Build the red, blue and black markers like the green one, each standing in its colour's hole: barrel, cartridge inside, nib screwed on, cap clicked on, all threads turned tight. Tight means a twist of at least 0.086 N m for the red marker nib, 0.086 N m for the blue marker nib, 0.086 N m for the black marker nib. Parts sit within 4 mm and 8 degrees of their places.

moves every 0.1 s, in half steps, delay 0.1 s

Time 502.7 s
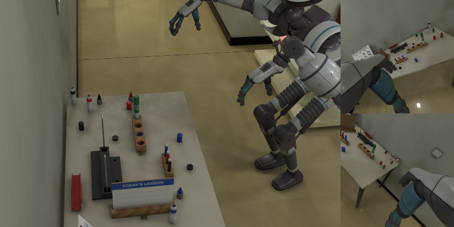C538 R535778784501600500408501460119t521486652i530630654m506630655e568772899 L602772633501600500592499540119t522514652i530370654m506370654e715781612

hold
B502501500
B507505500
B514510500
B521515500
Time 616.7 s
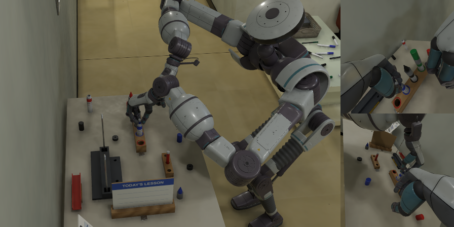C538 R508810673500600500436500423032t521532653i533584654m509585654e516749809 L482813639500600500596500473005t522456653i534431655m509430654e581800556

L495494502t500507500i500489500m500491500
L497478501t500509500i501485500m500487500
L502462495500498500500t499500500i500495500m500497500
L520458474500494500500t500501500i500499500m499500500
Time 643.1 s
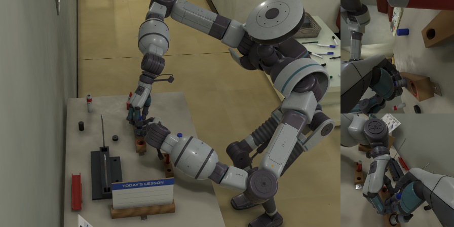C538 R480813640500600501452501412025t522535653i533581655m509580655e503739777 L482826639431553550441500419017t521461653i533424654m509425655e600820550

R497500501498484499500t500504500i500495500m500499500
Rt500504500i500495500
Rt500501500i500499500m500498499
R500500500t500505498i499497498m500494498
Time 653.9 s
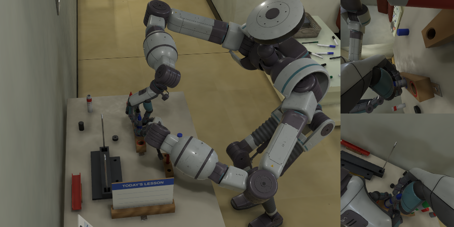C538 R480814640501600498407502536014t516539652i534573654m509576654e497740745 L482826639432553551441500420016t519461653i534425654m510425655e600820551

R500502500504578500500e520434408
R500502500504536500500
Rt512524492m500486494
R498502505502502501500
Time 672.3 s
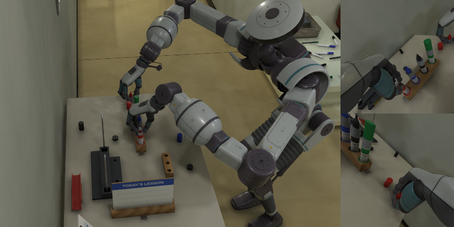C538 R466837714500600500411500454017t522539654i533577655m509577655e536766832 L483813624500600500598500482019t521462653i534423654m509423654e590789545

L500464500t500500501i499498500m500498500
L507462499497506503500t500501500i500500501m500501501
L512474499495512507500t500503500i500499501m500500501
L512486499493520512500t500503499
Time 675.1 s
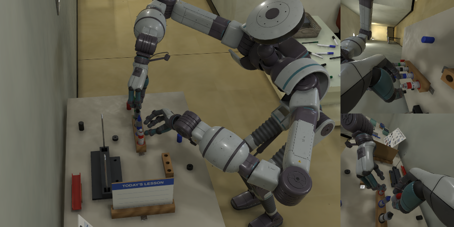C538 R480794639500600501462501407017t521539653i534577655m509577655e502742777 L492810621421559515486508401031t521468653i534417654m509416655e623799532

R515524415497482501500e476510424 L503512497490528518500e501524507
R510532441500488500500 L506528496493518512500e509524504
R506534466500494500500 L508550497496508505500e516524503
R504524486 L507554499e516524503
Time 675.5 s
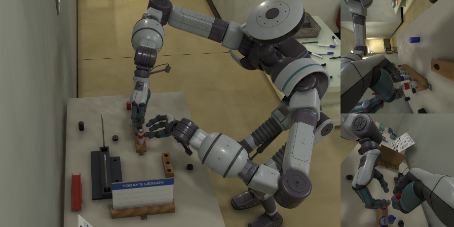C538 R483800625500600501471501404017t521539653i534577655m509577655e498744764 L493816621419553524472500404031t521468653i534417654m509416655e624805534

R501506498497500501500t501507498m499496498 L504546500e512520503
L502530501e505512502
hold
hold
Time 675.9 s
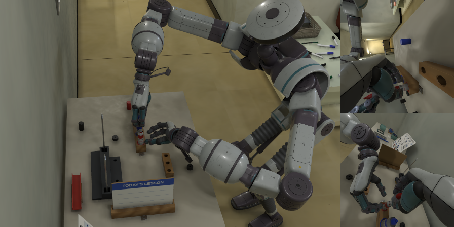C538 R483801625500600500471500404017t521539653i534577655m509577654e498745764 L494822621419553524472500404031t521468653i534417654m509416655e626808534

hold
R497510501t501508498i499496499m500496498 L492504503
R496520505t501514496i499494498m500493497 L482506505
R498526505t502517495i499492497m500492496 L477510507
R499526502m500492497 L476510509
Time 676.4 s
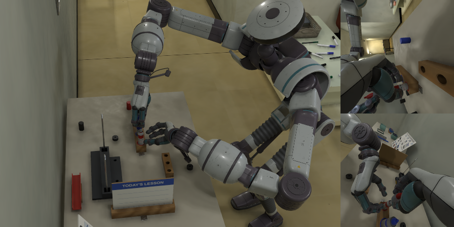C538 R482804625500600500471500404016t522540653i534577655m509577654e498746765 L491823621419553524472500404031t521468653i534417654m509416655e623809535

R501524498i499492498 L476508509
R501522498t501517495 L477508507
R500524500 L480508506
R500524500 L482508505t500498500i500501500m500502500
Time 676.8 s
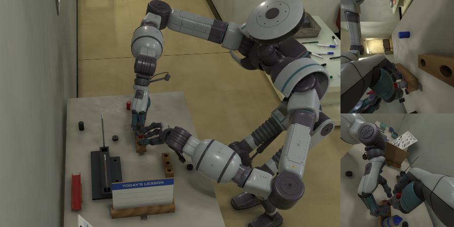C538 R482810625500600500471500404016t522540653i534576655m509577654e497749765 L486826623419553524472500404031t521468653i534417654m509416655e618810538

R500520500 L487504505t500494500i500505500m500505500
R500516500500504500500 Lm500505500
R500510500500526500500 Lt500495500i500505500m500505500
R502504501500552500500e500490491 L500500500t500496500i499500500m500505500
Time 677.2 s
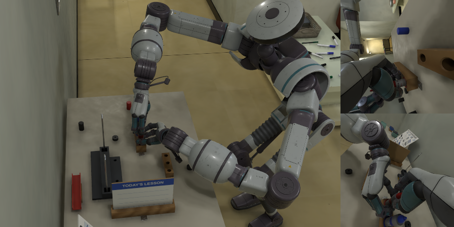C538 R482813625500600500464500407016t521540653i534576655m509577654e497750765 L484826624419553524472500404021t521463653i534421655m509421655e617811538

R502504501500566500500 Lt500501500i500499500m500505500e501496498
R500504500500574500500 Lt500499500i500502500m500501500
R501504498500580500500 Lt501493498i500505499m500503498
R501504498502588501500 Lt501490497i499506498m500504497
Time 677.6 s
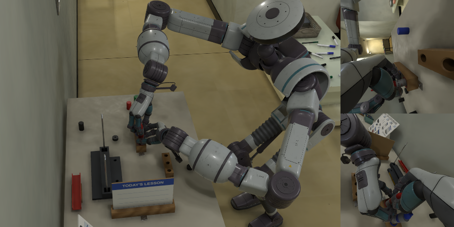C538 R482813625501600499426500433016t521540653i534576655m509577654e497746758 L484826624419553524472500404020t521462653i534421655m509423655e617810538

R501504498502598501500e497470407 Lt501489497i499506498m499505497
R498504499503606499500
R498504499504608500500
R501506498504608500500e511474380 L501500498t501489497m500505498
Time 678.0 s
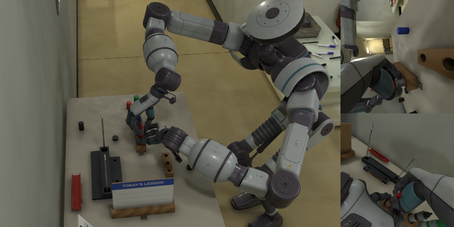C538 R482813625501600498400501500016t521540653i534576655m509577654e496742738 L484826624419553524472500404017t521461653i533422654m509424654e616810538

R501506498504608500500e530432376 Lt502487497i499507499m500506498
R500506500504592500500e534432397 Lt502487496i499508498
R500504500504550502500
R497504501504516500500 Lt502486496i499509497m500508497
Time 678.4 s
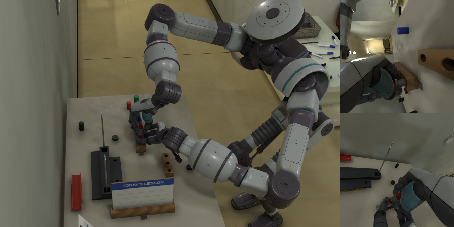C538 R483813625500600499423501564016t521540653i534576655m509576654e501732719 L484826624419553524472500404017t521460653i534422655m509424654e617810538

hold
hold
R500504500t501510497i499495498m500495498
R500502500t500502500i500499500m500499500
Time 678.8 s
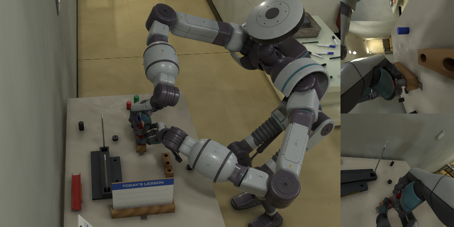C538 R483813625500600500425500566016t521540653i534576654m509577654e502732718 L484826624419553524472500404016t521460653i534422654m509424654e617810538

R499502502500500500500t500499500i500501500m500501500
R499502502500492500500
R499502502500456500500i500502500m500501500
R499502502500416500500t500500499m500502500e493486576
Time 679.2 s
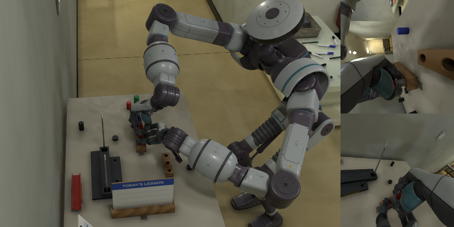C538 R482813625500600500421500561019t521537653i534577655m509577654e501731721 L484826624419553524472500404016t521460653i534422654m509424654e617810538

R498498504500396500500t500497500i500504500m500505500
R500498504499392502500t499493500i500507500m500507500
R500500504497392501500t499493500e493516617
R499500502498394499500t500496500i499504500
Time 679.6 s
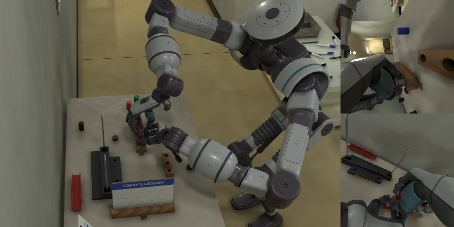C538 R482813625500600501400500490030t521532653i534582655m509583654e499731743 L484826624419553524472500404016t521460653i534422654m509424654e617810538

R499498502498402499500t500499500e499526598
R499498502496412498500t500501500e505512579
R499498502496420498500t500505500i500497500m500497500e508500556
R497498501496430498500t500506500i500495500m500496500
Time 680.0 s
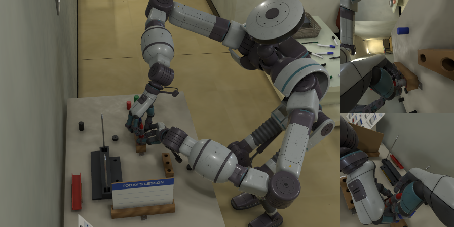C538 R482813625499600502431501428034t521530653i533585655m509585654e500733759 L484826624419553524472500404016t521460653i534422654m509425654e617810538

R498498499496436498500m500496500e499522532
R496498500498442499500t500504500i500495500m500496500
R497498501498462499500t500504500i500495500m500496500
Rt500504500i500495500m500496500
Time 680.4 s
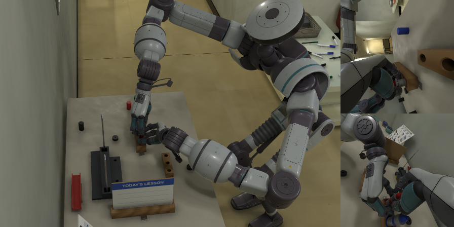C538 R482813626499600501471500404021t521537653i534579655m509579654e500738763 L484826624419553524472500404016t521460653i534422654m509425654e617811538

Rt500499500i500500499m500495500
Ri500501499m500496500
R498500499500504500500m500495500
R500502500500524500500t500504499i500498500m500500499
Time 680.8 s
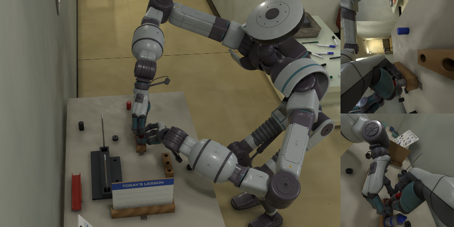C538 R482813625500600500471500404020t521536653i534579654m509575654e499738763 L484826624419553524472500404016t521460653i534422654m509424654e617811538

R502502501500546500500t501510498i499495500m500498499e498504495
R502500501500560500500t501514497i499493499m499497498e494514489
R500502500500568500500t502514497i499493498m499494498
R500502500500576500500t502514496i499492497m499493497
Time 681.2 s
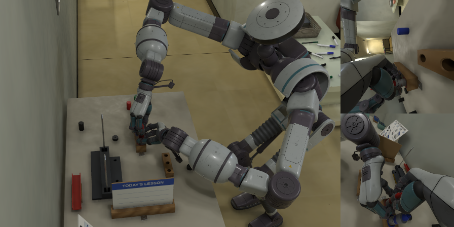C538 R482813626500600500440500420017t521539653i534578655m509575654e499738760 L484826624419553524472500404016t521460653i534422654m509425654e617811538

R503500499502582501500
R503502499502592501500e500468415
R501502498502602501500i498492498m500495498
R501500498502606501500e506474387
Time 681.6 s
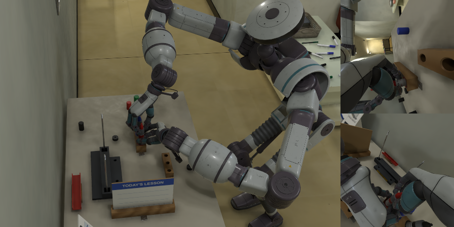C538 R482813626501600499404501472015t521540653i534578654m508573653e499733745 L484826624419553524472500404016t521460653i534422654m509425654e617810538

R501502498504608500500t502511497i499493498m500496498 Lm499506498
R499502497504608500500t501504499i500497499m500498499
R501502498504602500500t500499500i501500500m500501500e516494393
R501502498504568502500i500501500e519480427
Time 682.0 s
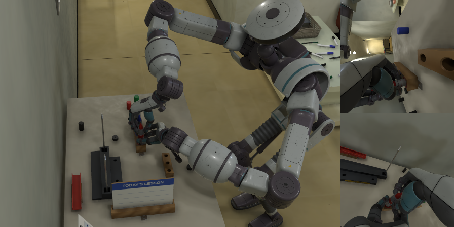C538 R483813625501600498413502549016t520539653i534577654m508574653e501732722 L484826624419553524472500404016t521460653i534422654m509425655e617810538

R500500500504522502500i500502500m500501500e515474465
R497500501502464501500t501500500m500501500
R497500501502418501500t501498500i500503500m500503500e490498568
R501500503502398501500t501494500i500506500m500509500
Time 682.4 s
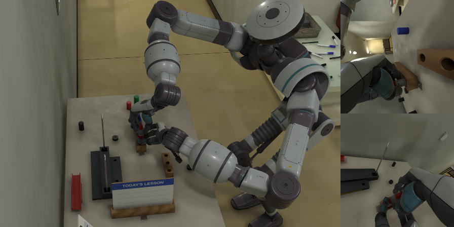C538 R483813625500600500413500549020t520537653i535579654m508575654e501728725 L484826624419553524472500404016t521460653i534422654m509425655e617810538

R501500503500392500500t501493500i499505500m500511501
R502498501498392499500t500495500m500507501
R501498503498394499500t500499500e494522618
R499498502496402500500
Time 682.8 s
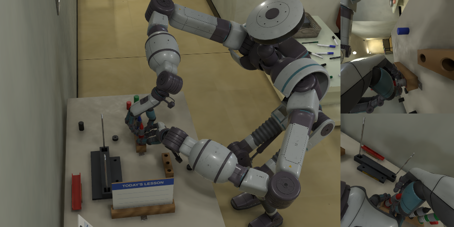C538 R483813625500600502404501473034t521530653i534585654m509585654e499732747 L484826624419553524472500404016t521460653i534422654m509425655e617810538

R499498502496410500500
R499500502496418498500t500503500i500498500m501497500e502522564
R497498501496428498500t500505500i500496500m501495500e505508544
R498498499498434499500t500505500i500496500
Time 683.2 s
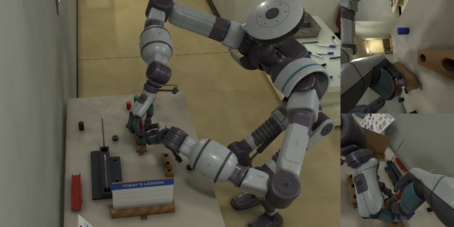C538 R482813625499600501440501420031t521532653i534584654m509584654e500736761 L484826624419553524472500404016t521460653i534422654m509425655e617810538

R498498499498440499500t500504500i500496500m500495500
R497500501496460498500t500504500i500496500m500495500
Rt500504500i500496500m500495500
R500500500t500504500i500495500m500495500
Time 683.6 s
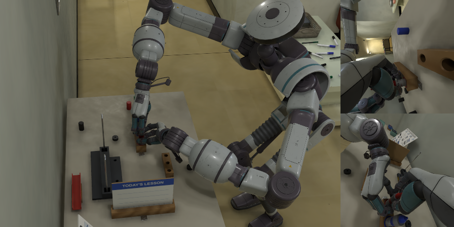C538 R482813625499600500472500404020t521537653i534579655m509578655e499741764 L484826624419553524472500404016t521460653i534422654m509425655e617810538

Rt500502500i500499500m500499500
Rt501508498i499497499m499497498
Rt501513496i499495498m499495497
R499502502t501515495i499493498m499494497
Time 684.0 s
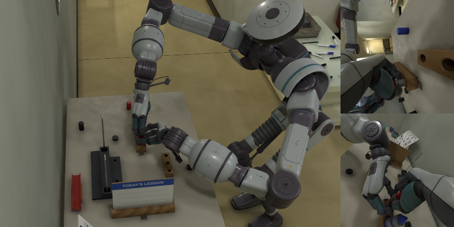C538 R482813625500600500472500404018t522538653i534578655m509576654e499741764 L484826624419553524472500404016t521460653i534422654m509425655e617810538

Rt501515496i499492498m500493498
R500502500502500501500i499491498
hold
hold
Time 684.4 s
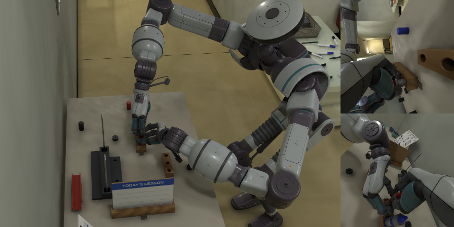C538 R482813625499600500472500404016t521540653i534577655m509575654e499741764 L484826624419553524472500404016t521460653i534422654m509425655e617810538

hold
R500502500501526498500e501494498
R502502501501552498500e498504495
R502502501500562500500e496508485
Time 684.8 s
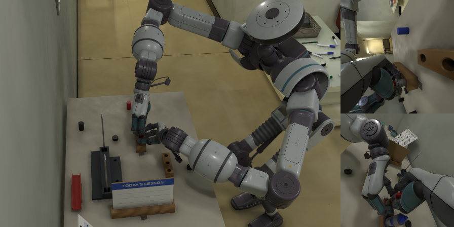C538 R482813626500600500459500409016t521539653i534577655m509575654e499741763 L484826624419553524472500404016t521460653i534422654m509425655e617811538

R502502501500568500500
R501502498502576501500
R503504499502584501500
R503504497502594501500e499470412
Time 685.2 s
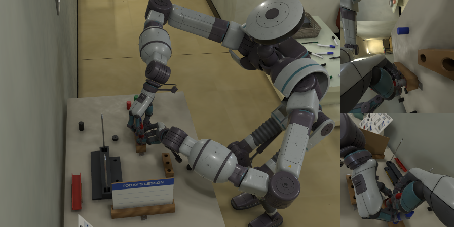C538 R483813626501600500419501442016t521539653i534577655m509575654e498738755 L484826624419553524472500404016t521460653i534422654m509425655e617811538

R501504498502602501500
R499504497504606502500
R501504498504608500500t502511497i498494498m500495498e507490379
R502504496504608500500t501504499i499498499m500499499e515486382
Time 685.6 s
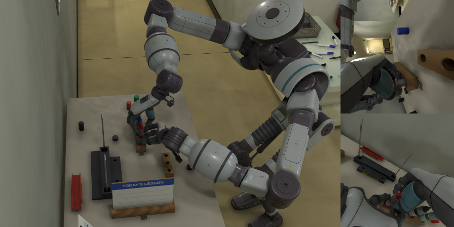C538 R483813625501600499401501514016t521539653i534577655m509575654e499735733 L484826624419553524472500404016t521460653i534422654m509425655e617810538

R502504496504600502500t500499500i500501500m500501500e524472390
R501502498504564502500
R500502500504516502500i500501500m500501500
R497504501502460501500t500500499i500501500m500501500
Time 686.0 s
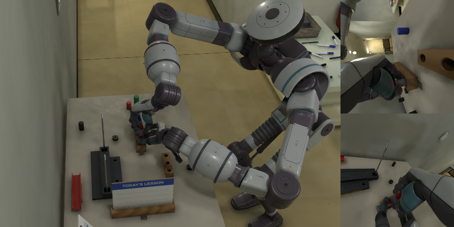C538 R483813625500600500424500565019t521537653i534578655m509576654e502731719 L484826624419553524472500404016t521460653i534422654m509425655e617811538

R497502501500416500500t500498500i500503500m500504500
R499498502500396500500t500493500i500506500m500509500
R501496503500392500500t500492500i500506500m500509500
R501498503498392499500m500506500
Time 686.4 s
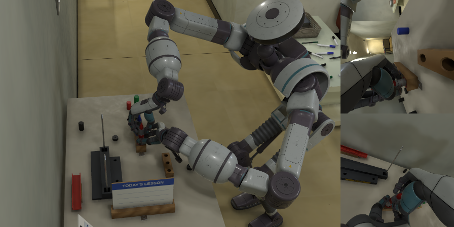C538 R483813625500600501401500510028t521533653i534582655m509582654e499731737 L484826624419553524472500404016t521460653i534422654m509425655e617810538

R501500503496394500500t500499500m500501500
R499498502496402500500
R499496502498412499500e500528579
R498498499498420499500t500504500i499496500m500498500e504514561
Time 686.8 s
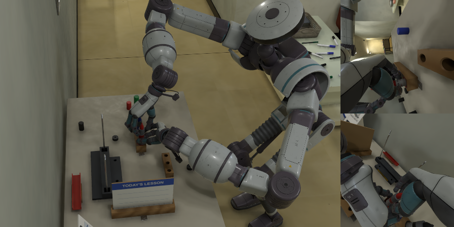C538 R483813625500600502420501439034t521530653i534585655m509585654e499737757 L484826624419553524472500404016t521460653i534422654m509425655e617810538

R498498499496428498500t500506500i499494500m500496500e505508544
R498498499496436498500i500494500m500496500
R498498499496442498500t500504500i500494500m500495500
R497500501496464498500t500504500i500494500m500496500
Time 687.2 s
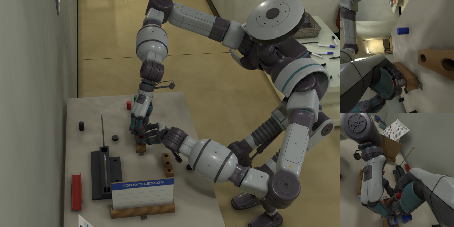C538 R483813625499600501461501408024t521536653i534579655m509581654e499741763 L484826624419553524472500404016t521460653i534422654m509425655e617810538

R498498499498486499500t500504500i500494500m500495500
Rt500499500i500499499m500495500
Ri500500499m500495500
Rt500502499i500498499m499500500
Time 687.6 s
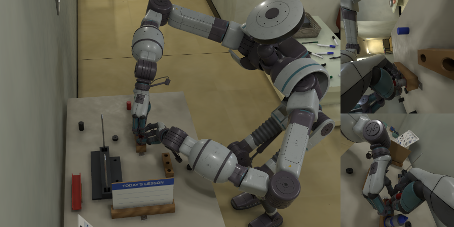C538 R483813625499600500472500404020t521536654i534577655m509576654e498742764 L484826624419553524472500404016t521460653i534422654m509425655e617810538

Rt501509498i499494499m500499499
R499502502500516500500t501512498i499492499m500498499
R499502502500540500500t501512497m500496498
R502500501501558498500i499492498e503478484
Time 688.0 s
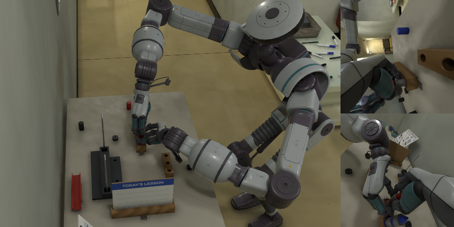C538 R482813625500600500464500407017t521538653i534576655m509576654e499740763 L484826624419553524472500404016t521460653i534422654m509425655e617810538

R502502501501566498500t502513496i498492497m499494497
R500502500500574500500t502514496i498491497 Lt503488497m500504498
R500502500502580501500t503515496i498491497m500494498 Lt503487496
R502502501502588501500e501466422 Lt503485495i498509497m500505497
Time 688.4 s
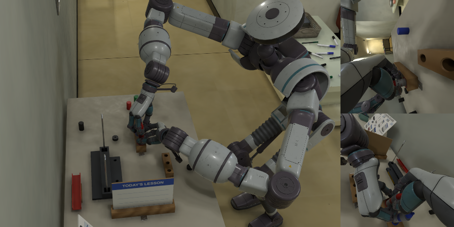C538 R483813626501600499418500443016t520538653i534575655m509575654e499736755 L484826624419553524472500404016t521460653i534422654m509424655e617810538

R502502501502598501500
R500502500504604500500 Lt503486496i498510497
R500502500504608500500e506486381
R501502498504608500500t501507499i499496499m500497499
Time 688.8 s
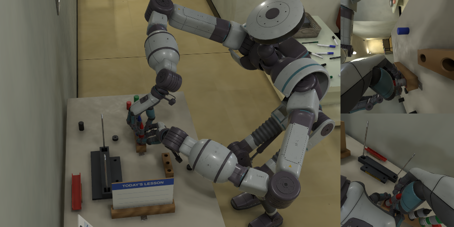C538 R483813626501600498400501506016t520538653i534575655m509575654e499731735 L484826624419553524472500404016t521459652i533422654m509424654e617810538

R503502499504606500500t499500500i500501500m500501500e513498390
R503502499504578500500t500499500e518486414
R503502499504536500500i500501500m500501500e516478453
R502502501503482499500t501500500i500501500m500501500e510472502
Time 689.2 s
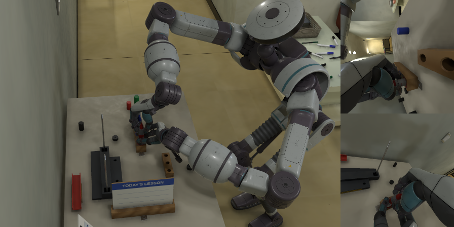C538 R483813625500600499424500565019t519536653i534576655m509576654e502729718 L484826624419553524472500404016t521459652i533422654m509424654e617810538

R500502500503430499500t501499500i500502500m500502500e495490552
R502500501500400500500t501495500i500506500m500506500
R501500503500392500500t500492500i500509500m500508500
R501498503498392499500t501494500i499507500
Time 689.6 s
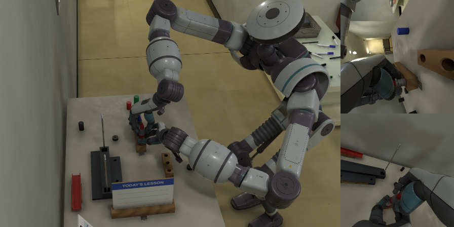C538 R483814625500600501402500518026t521533653i534580655m509580654e501728734 L484826624419553524472500404016t521459652i533422654m509424654e617810538

R502498501498392499500t501499500
R502498501497398501500e497526608
R499498502496408500500t500502500
R499498502496416498500t500503500i500497500m500498500e501526572
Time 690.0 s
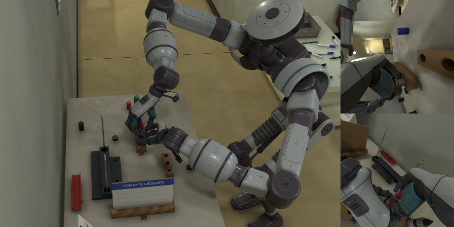C538 R483814625499600502416500445034t521530653i533585655m509585654e500733755 L484826624419553524472500404016t521459652i533422654m509424654e617810538

R497500501496424498500t500506500i500494500m500495500e504514552
R498500499498432499500i500494500
R498498499498436499500t500505500i500493500m500495500
R498498499496452498500t500504500i500493500m500495500
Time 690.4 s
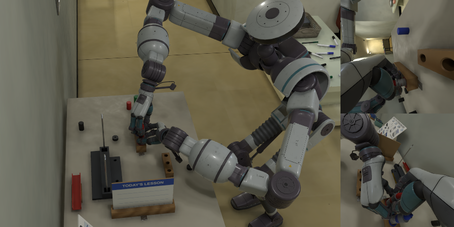C538 R483814625499600501462501407023t522536653i533579655m509580654e500737762 L484826624419553524472500404016t521459652i533422654m509424654e617810538

R497498501496478498500t500504500i500498499m500495500
Rt500499500m500495500
Rt500504499i500495499m500499500
Rt500509497i499492498m499497498
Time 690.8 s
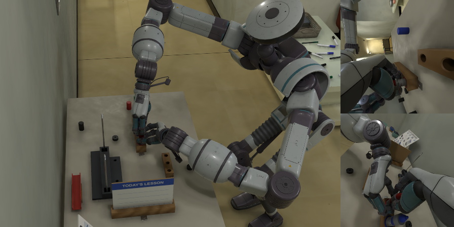C538 R483813626500600500472500404020t522536654i534577655m509576655e499740764 L484826624419553524472500404016t521459652i533422654m509424654e617810538

Rt501513497i499491499m499496498
R500500500500506500500i499493498
R500500500500528500500m500496498e502488495
R502502501500550500500i499492498e498504490
